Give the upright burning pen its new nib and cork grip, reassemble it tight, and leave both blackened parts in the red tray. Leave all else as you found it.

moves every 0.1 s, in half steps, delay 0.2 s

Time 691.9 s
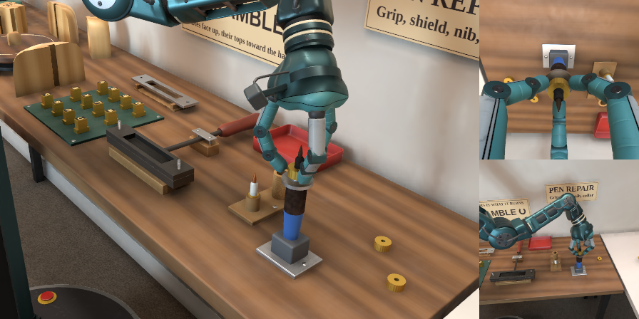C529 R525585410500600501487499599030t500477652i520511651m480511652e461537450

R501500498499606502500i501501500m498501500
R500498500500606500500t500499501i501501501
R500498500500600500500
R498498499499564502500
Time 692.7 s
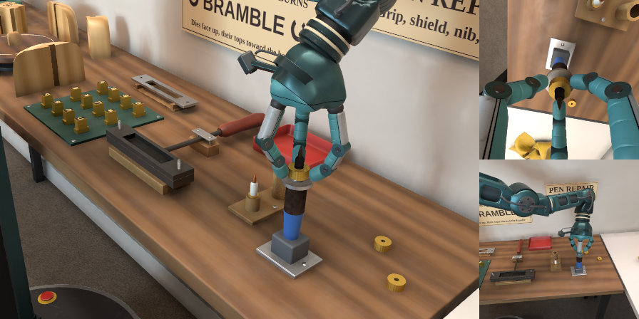C529 R525585409500600500591500542033t500476653i521512652m478512652e481514441

hold
Rt500505500i496497500m503498501
R500502500
Rt500505500i496497500m504498500
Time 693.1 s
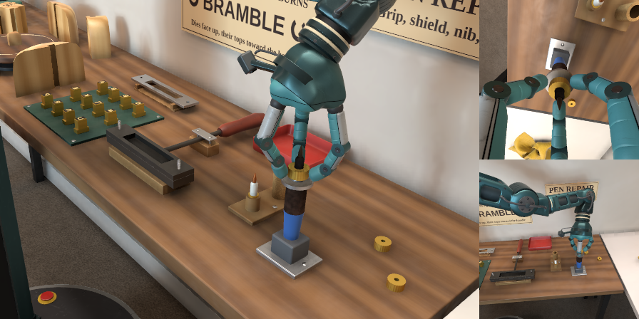C529 R525585409500600500590500543033t500475653i521512652m478512652e481514441

R502500501501496498500t500505500i499500500m505497500
R500500500501488498500t500501499i498499499m502499499
R500500500500474500500t500507497i491495496m508495496
R502500501500440500500t500511494i485491492m514492492
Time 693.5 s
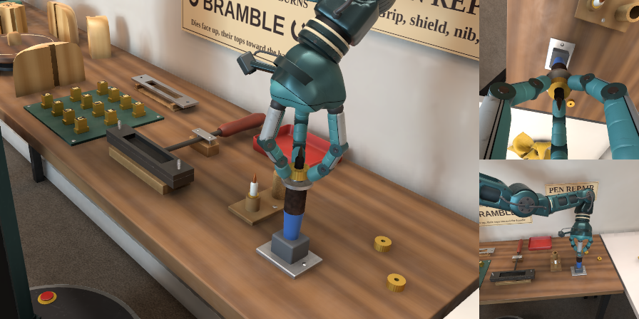C529 R525585409500600500589500545026t500479653i519511653m481511653e481514441

R502500501500410500500t500511495
R500498500498396499500t500512495i485491492m514492493
R500498500498392499500t500511495
R500498500500392500500t500513494i484490491m515491492
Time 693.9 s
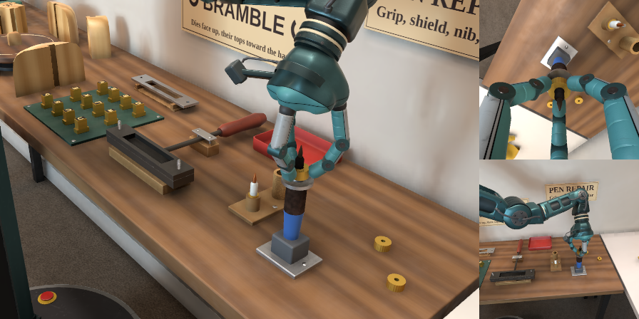C529 R525585409500600501558499581023t500480652i517510652m483510652e475524445

R500498500500392500500t500514493i482489490m517490491
R500498500501392498500t500515493m518490490
R499498502501392498500
R499498502501392498500i481489489
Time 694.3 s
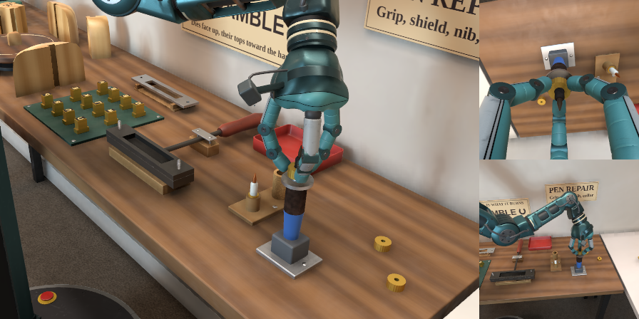C529 R525585409500600501483499599023t500481652i517510652m483510652e463536450

R500496500499400497500
R500496500499436497500
hold
R500498500500496500500
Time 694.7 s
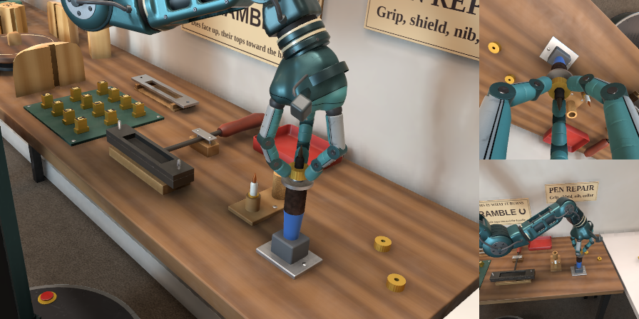C529 R525585409500600500422500562023t500481652i517510652m483510652e454542449

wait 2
Rt500511495i486491492m513492493
R500500500500504500500t500504499i495497498m505497498
R500500500500514500500t500499500i501500500m499500500
R499500502500530500500t500499500
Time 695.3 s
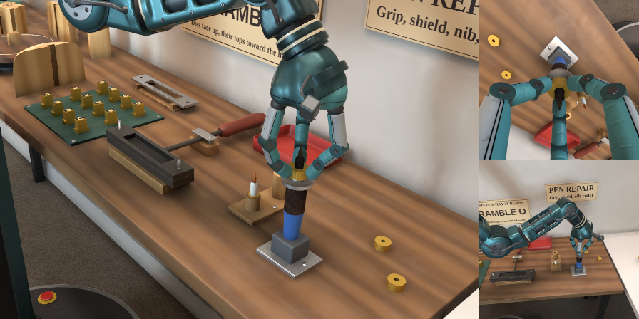C529 R525585409500600500419500559023t500481652i517510652m483510652e453542449

R499500502501562503500t500498500i501501500m499501500
R499500502501590503500t500498500i502501500m498501500
R500500500499604502500t500498500i502501500
R500502500500606500500t500498499m498501499
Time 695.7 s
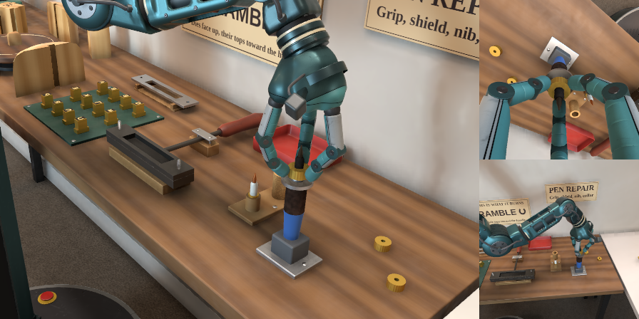C529 R525585410500600501436499577027t500478652i519511652m481511652e455541450

R502500501498606499500i501501500m499501500
R501500498499608502500t500499500
R503498499499608502500i501501500
R503498499500606500500t500499501m499500500
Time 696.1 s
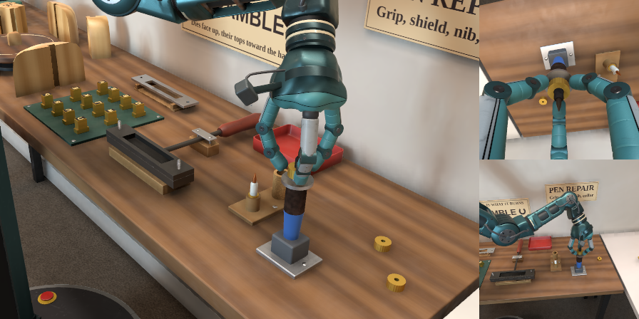C529 R525585410501600501506499600032t500476652i521512652m479512652e464535450

R500500500500606500500
R498500499500600500500
R498498499499564502500
hold
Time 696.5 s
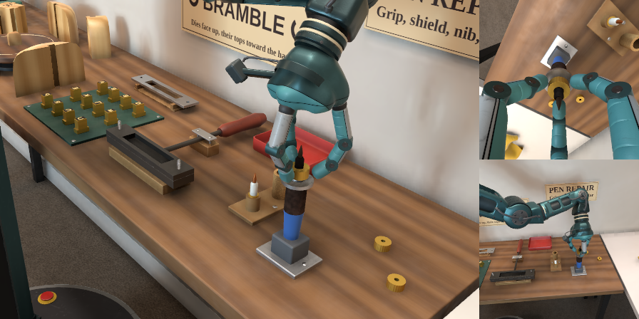C529 R525585410501600500575499566034t500475653i522513653m478512652e476521444

hold
hold
hold
hold
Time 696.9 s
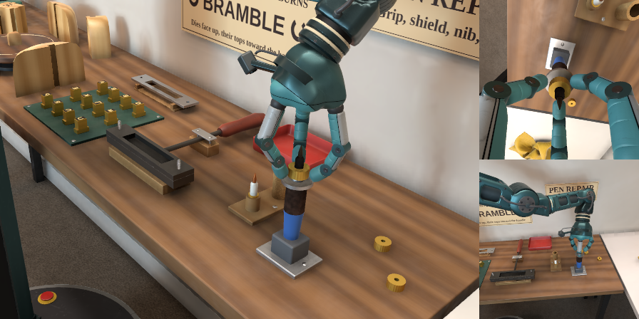C529 R525585409500600500591500542034t500475653i522513653m478513652e481514441

Rt500506500i496497500m504498500
hold
Rt500506500i495497500
R500500500500496500500t500501500i498499500m504498500
R500500500500488500500t500502499i498499499m501499500
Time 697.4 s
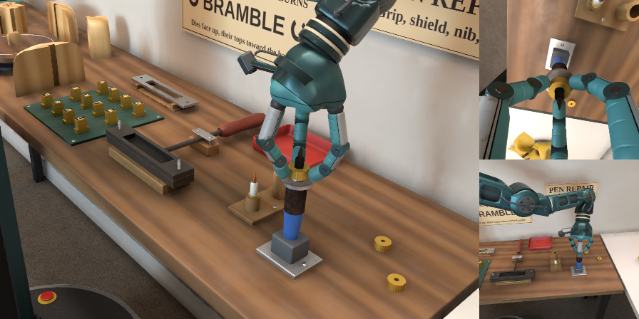C529 R525585409500600500590500543028t500479653i519511653m480511652e481514441

R500500500500474500500t500508496i491495495m508495496
R502500501501440498500t500514494i484491492m514492492
R502500501501410498500t500512495i486492493m513492493
R500498500498396499500t500513495i486492493
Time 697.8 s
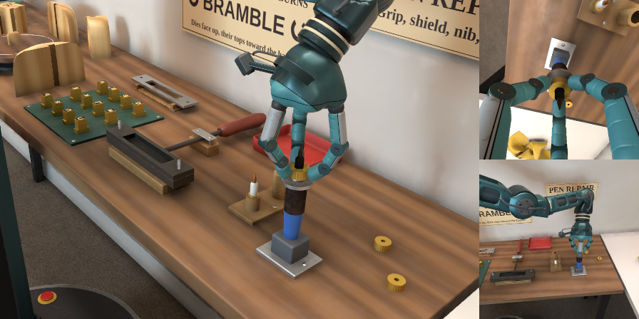C529 R525585409500600500586500551025t500480653i518511653m482511653e480517442

R500498500498392499500t500514494i484491492m514492493
R500498500500392500500t500515493i482489490m516490491
R500498500500392500500t500516492m517490490
R499498502501392498500
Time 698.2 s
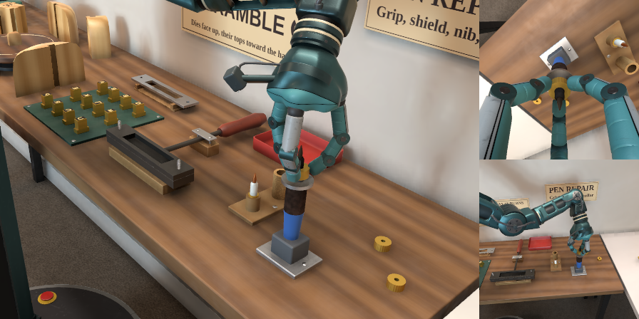C529 R525585409500600501532499595023t500481653i518510652m483510652e469531448

R499498502501392498500t500515493
R499498502501392498500
R499496502498400499500
R500496500499436497500
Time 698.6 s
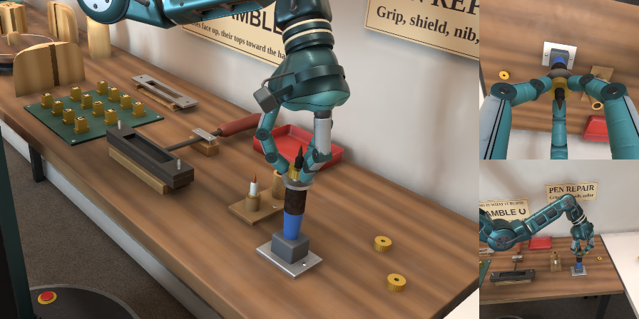C529 R525585409500600501455499589023t500481652i517510652m483510652e457540450

hold
R498496499500496500500
hold
hold
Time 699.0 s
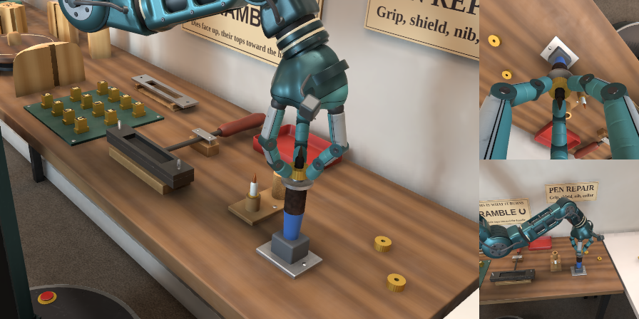C529 R525585409500600500419500559023t500481652i517510652m483510652e453542449

R500498500500502500500t500511495i486492493m513492494
R497500501500504500500t500504498i495497498m505497498
R497500501500514500500t500499500i501500500m499500500
R500500500500530500500t500499500i501501500
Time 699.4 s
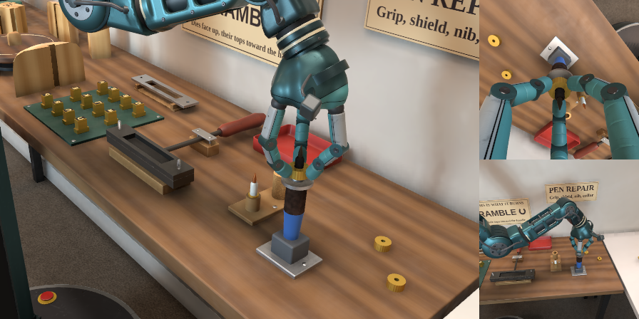C529 R525585409500600500419500559023t500481652i517510652m483510652e453542449

R500500500502560501500t500499500i502501500m499501500
R499500502502590501500t500498500i502501500m498501500
R499500502499604502500t500497500i503502500m497502500
R500500500499606502500t500497499i502501499m498501499
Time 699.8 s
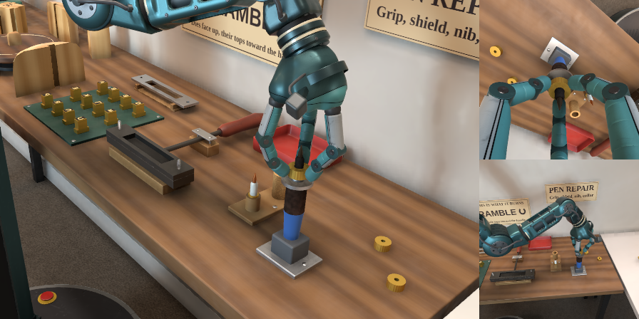C529 R525585409500600501435500576027t500479653i519511652m481511652e455541450

R502500501500608500500i501501500m500500499
R503500499500608500500m501500500
R503500499499606502500m500500501
R501498498499608502500
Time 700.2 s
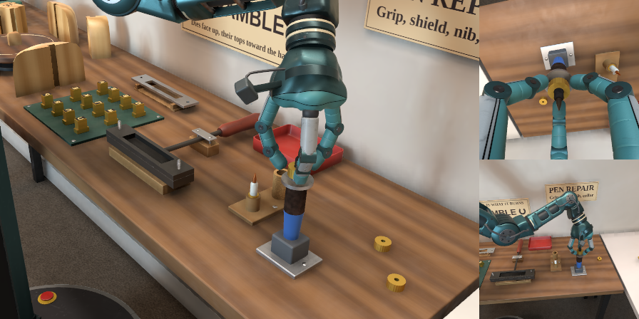C529 R525585410500600501507499600033t500476652i521512652m479512652e464535450

R500498500499608502500
R500500500500600500500t500500501m499500500
R498500499500562500500
R496500498500524500500
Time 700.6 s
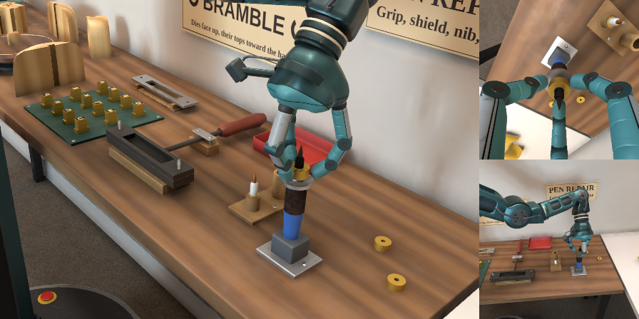C529 R525585409500600500575500566033t500475652i522512652m479512652e477521444

hold
hold
hold
R502500501
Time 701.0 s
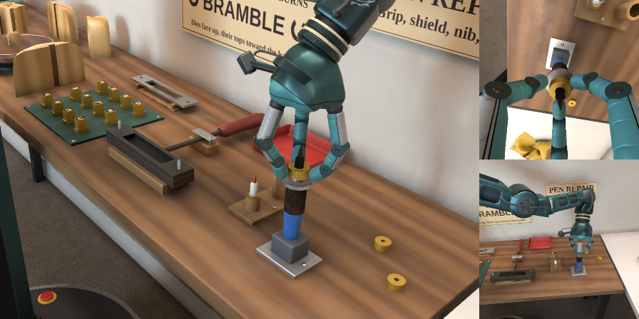C529 R525585409501600500591500542034t500475653i522512652m478513652e480515441

Rt500506500i496498500m504498500
hold
R500500500500498500500t500506500i496498500m504498500
Rt500501499i496497500m504498500
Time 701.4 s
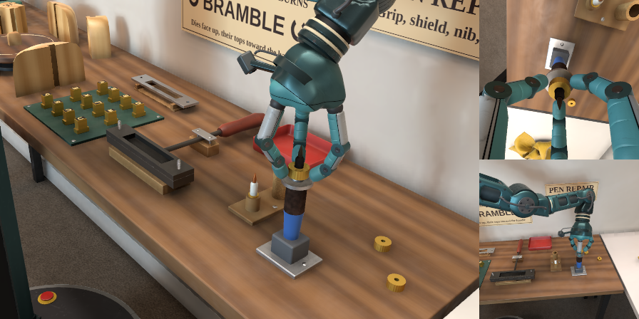C529 R525585409500600500591500542032t500476653i521512652m479512652e481514441

R502500501500492500500t500503499i499499500m501499500
R502500501500482500500t500508496i492495496m508495496
R500500500500458500500t500514494i485491492m514492492
R502500501500424500500t500516493i483490491m516491491
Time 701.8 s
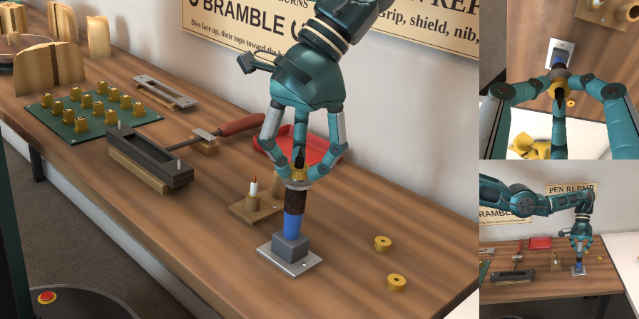C529 R525585409500600500589500545026t500479653i519511653m481511653e480515441

R502500501500402500500i483490490m516491491
R500498500500394500500t500514494i485491492m513492493
R500498500500392500500t500515494i483490491m515491492
R500498500498392499500t500516492i482489489m517490490
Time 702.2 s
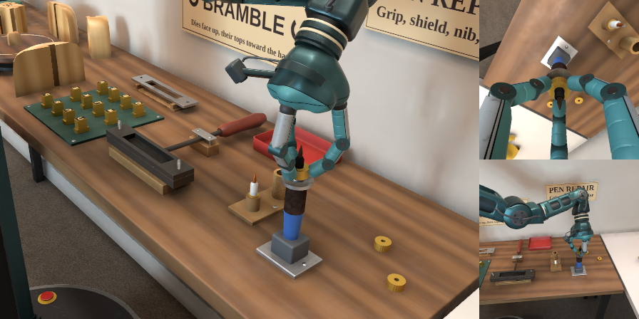C529 R525585409500600501558499581023t500481652i518510652m483510652e473526446

R499498502499392497500
R499498502501392498500
R499498502501392498500
R500498500500394500500
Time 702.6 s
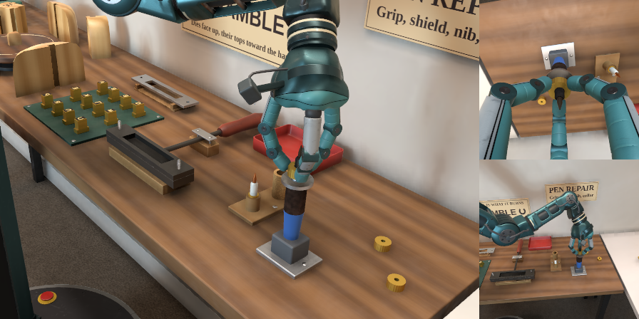C529 R525585409500600500483500599023t500481652i517510652m483510652e461537450

R500496500500416500500
R500496500501458498500
R500496500501488498500
hold
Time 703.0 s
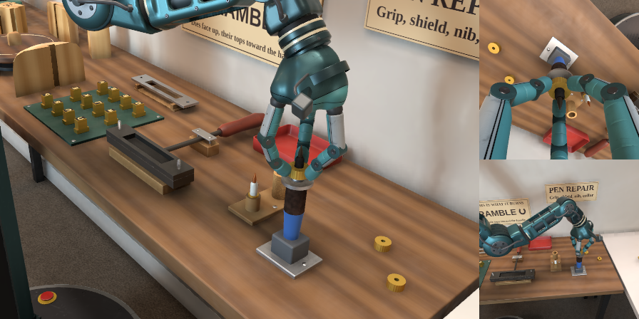C529 R525585409499600500422499563023t500481652i517510652m483510652e454542449

hold
R500498500t500508497i490494496m509495496
R500500500500504500500t500501500i499500500m501500500
R500500500500514500500t500499500i501500500m499500500
R499500502500530500500t500498500i501501500m499501500
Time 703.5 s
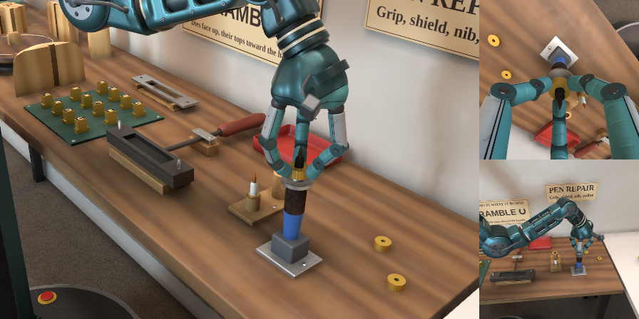C529 R525585409500600501419500559023t500481652i518510652m483510652e453542449

R499500502499560502500t500498499i501501499m499501499
R499502502499590502500t500497499i502501499m498501499
R500502500499604502500m498501500
R500500500500608500500t500498500
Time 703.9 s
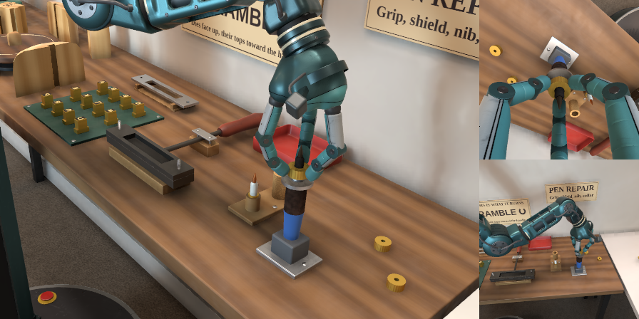C529 R525585410500600501435500576028t500478653i519511653m481511652e455541450

R502498501500608500500t500498500
R501500498500606500500
R501500498499606502500i501500501m499501501
R501498498499608502500
